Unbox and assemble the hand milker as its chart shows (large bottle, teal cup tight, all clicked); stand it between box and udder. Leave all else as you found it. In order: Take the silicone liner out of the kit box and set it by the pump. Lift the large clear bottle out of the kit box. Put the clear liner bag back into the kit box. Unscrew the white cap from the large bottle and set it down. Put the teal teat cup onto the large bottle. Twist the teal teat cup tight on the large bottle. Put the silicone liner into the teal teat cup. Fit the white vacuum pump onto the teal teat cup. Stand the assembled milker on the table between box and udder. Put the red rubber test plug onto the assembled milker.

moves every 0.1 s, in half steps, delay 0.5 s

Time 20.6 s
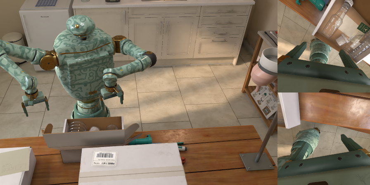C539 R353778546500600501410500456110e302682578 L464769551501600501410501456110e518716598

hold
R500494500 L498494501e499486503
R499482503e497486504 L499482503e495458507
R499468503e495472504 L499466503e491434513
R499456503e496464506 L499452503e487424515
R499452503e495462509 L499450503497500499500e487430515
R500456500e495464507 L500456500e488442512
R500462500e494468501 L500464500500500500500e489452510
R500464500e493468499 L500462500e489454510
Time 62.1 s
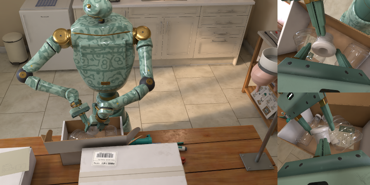C539 R429794536551560438423500436001e334733579 L435796528458590512585535540078e515738566

L501500502500500500497
L501498502
hold
L500500500500500500496
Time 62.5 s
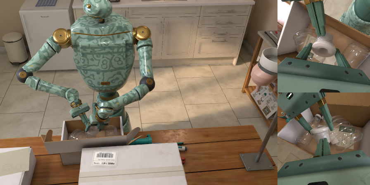C539 R429794536551560438423500436001e334733579 L435796528457590512585535540073e515738566

hold
hold
hold
L501498502500500500509
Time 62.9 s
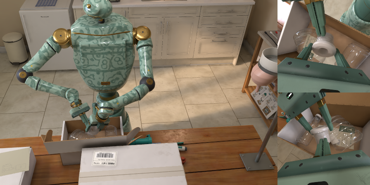C539 R429795536551560438423500436001e334733579 L435796528457590512585535540071e515738566

hold
hold
hold
hold
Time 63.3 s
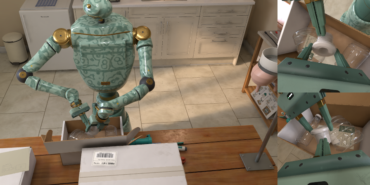C539 R429794536551560438423500436001e334733579 L435796528457590512585535540071e515738566

hold
hold
hold
hold
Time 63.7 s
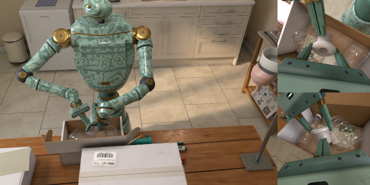C539 R429794536551560438423500436001e334733579 L435796528457590512585535541071e515738566

hold
hold
hold
hold
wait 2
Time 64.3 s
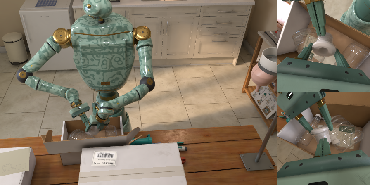C539 R429795536551560438423500436001e334733579 L435796528457590512585535541071e515738566

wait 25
R497500504 L505494496
R495502504 L509488491
R493504508 L514484487
R492504511e496494500 L516482483
R490506511 L518482482
R488506512 L520482482499500498509
L518480482
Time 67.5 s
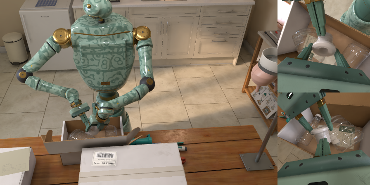C539 R428794536551560438423500436001e334733579 L436796528457590512585535540071e515738566

L516474483497500499497
L513474489499500498496
L510468489500500500500
L510466489500502500497
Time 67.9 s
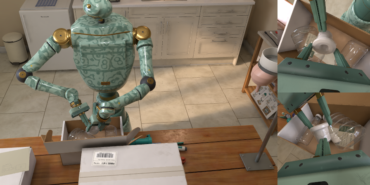C539 R428795537552559438423500436001e334733579 L437793526457589513584535541071e516737565

L509466491
L506478495500500500497
L502492499
L500498500500500500497
